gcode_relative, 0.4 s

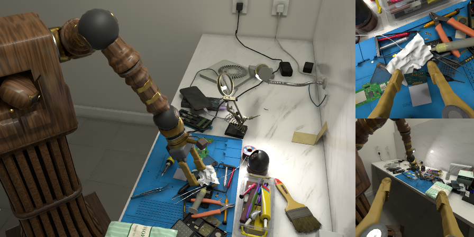R 427 -106 977, 2 99 -11, 96 -5 -27, 100. L 478 406 779, 37 26 -89, 61 -79 3, 57. Camera 1059 -8 1499, -69 42 -58, 53 85 -2

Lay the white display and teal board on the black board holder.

T2 G91 G1 X-0.7 Y-0.1 Z0.2 A0.0 B0.0 C0.0 S35.9
